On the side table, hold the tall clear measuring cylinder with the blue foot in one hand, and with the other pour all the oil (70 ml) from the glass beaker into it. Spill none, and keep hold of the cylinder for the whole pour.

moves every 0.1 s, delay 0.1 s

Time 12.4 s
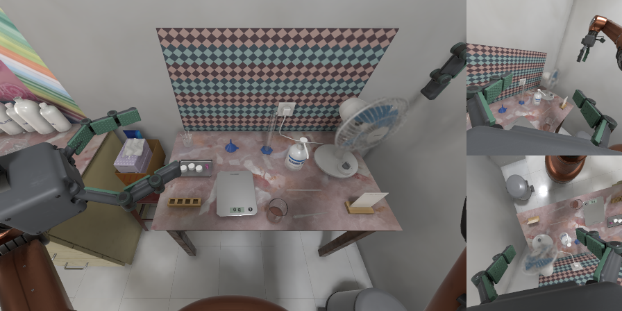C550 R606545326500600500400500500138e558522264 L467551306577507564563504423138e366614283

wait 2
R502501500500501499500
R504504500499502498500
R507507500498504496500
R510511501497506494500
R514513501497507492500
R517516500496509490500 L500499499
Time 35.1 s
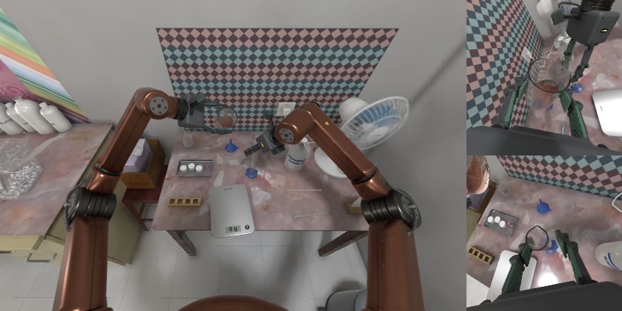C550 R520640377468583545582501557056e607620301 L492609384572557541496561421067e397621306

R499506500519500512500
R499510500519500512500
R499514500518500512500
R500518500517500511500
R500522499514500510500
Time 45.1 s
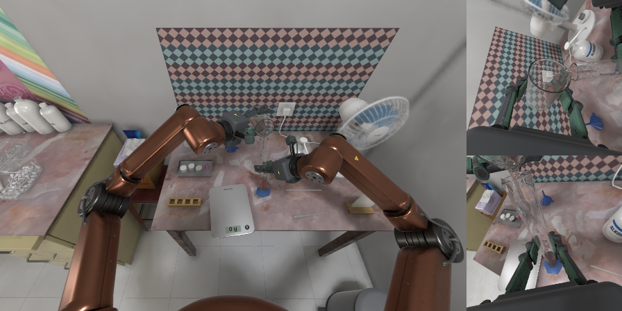C550 R527642355458574553585512551028e626626284 L524605380569533565473594480067e405622309

L500498499503500500500
L500498498
L500498498503500501500
hold
L500498499503500501500
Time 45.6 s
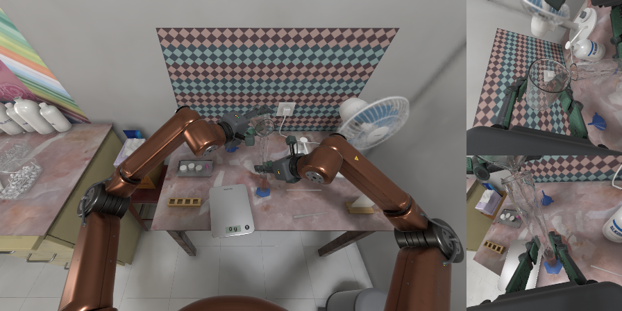C550 R527642355458574553585512551028e626626284 L524604379569531566473595484067e405622309

L500497499
L500498498503500500500
L500498498503500500500
L500498498503500501500
L500497499503500501500
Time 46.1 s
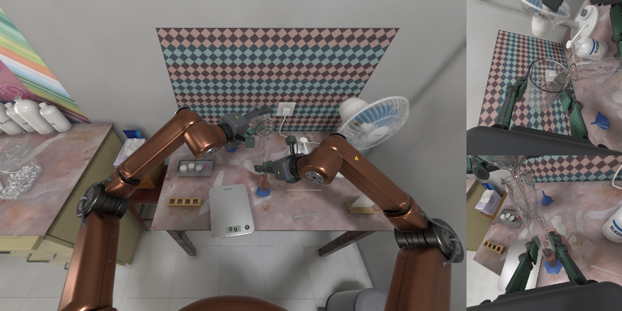C550 R527642355458574553585512551028e626626284 L524604379568529567472595487067e405622309

L500497498503500501500
L500497498504500501500
L500497498505500501500
L500496498507500501500
L500495497508500502500
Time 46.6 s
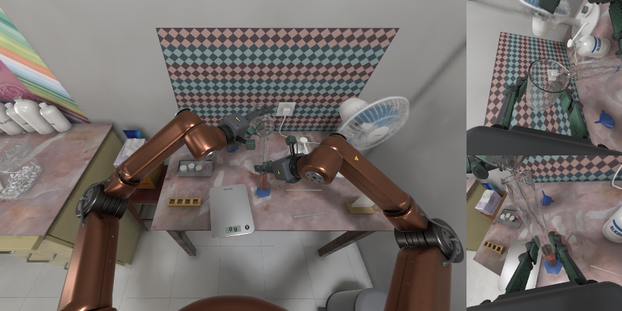C550 R527642355458574553585512551028e626626284 L524603379568526569471595492067e404622309

L501495495510500502500
L501494495512500503500
L501494494513500503500
L501493494514500503500
L501494494513500503500
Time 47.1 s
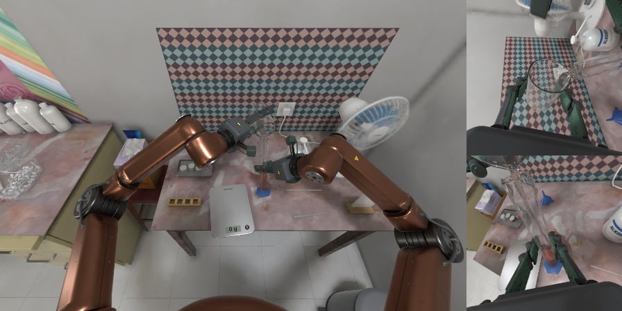C550 R527642355458574553585512551028e626626284 L524601377567518572468594506067e403623308

L501495495511500502500
L501497496507500501500
hold
hold
hold
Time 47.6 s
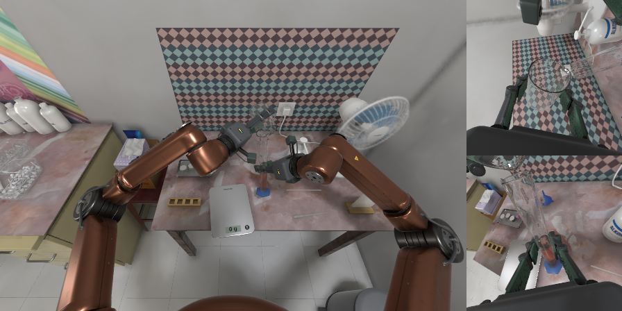C550 R527642355458574553585512551028e626626284 L525599376567510574465592519067e402625307

hold
hold
hold
hold
hold
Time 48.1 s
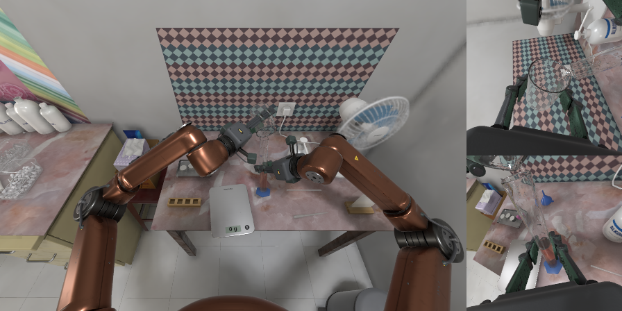C550 R527642355458574553585512551028e626626284 L525599375567510574465592519067e402625307

hold
hold
hold
hold
hold
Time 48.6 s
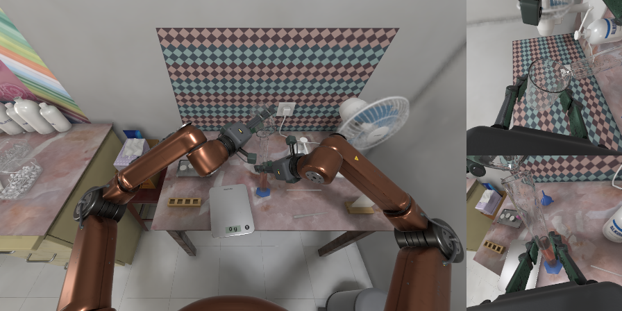C550 R527642355458574553585512551028e626626284 L525599375567510574465592519067e402625307

hold
L499499500499500500500
L499500501496500499500
L499501503493500499500
L499501504490500498500
